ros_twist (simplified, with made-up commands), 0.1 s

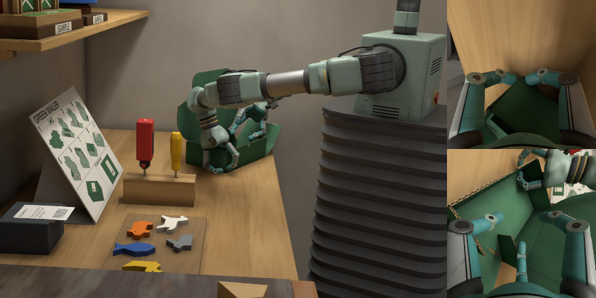R 556 -134 952, 14 83 -54, 85 18 50, 68, tips 0 -42 144, 36 21 145, -37 21 144. L 504 64 866, -39 -6 -92, 49 84 -26, 12, tips 0 16 131, 13 -8 132, -8 -7 130. Base. Camera -312 1636 1438, 45 -85 -27, -88 -48 5

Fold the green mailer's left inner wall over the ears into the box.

right_twist: {linear: {x: 0.011, y: -0.001, z: -0.007}, angular: {x: 0.00, y: 0.00, z: 0.00}}
right_gripper: {position: 0.068}
right_thumb: {thumb_x: 0.000, thumb_y: 0.000, thumb_z: 0.000}
right_index: {index_x: 0.000, index_y: 0.000, index_z: 0.000}
right_middle: {middle_x: 0.017, middle_y: -0.003, middle_z: -0.002}
left_twist: {linear: {x: 0.035, y: 0.005, z: 0.031}, angular: {x: 0.01, y: -0.68, z: -0.11}}
left_gripper: {position: 0.000}
left_thumb: {thumb_x: 0.000, thumb_y: 0.000, thumb_z: 0.000}
left_index: {index_x: 0.000, index_y: 0.000, index_z: 0.000}
left_middle: {middle_x: 0.000, middle_y: 0.000, middle_z: 0.000}
cmd_vel: {linear: {x: 0.004, y: -0.001}, angular: {z: -0.01}}
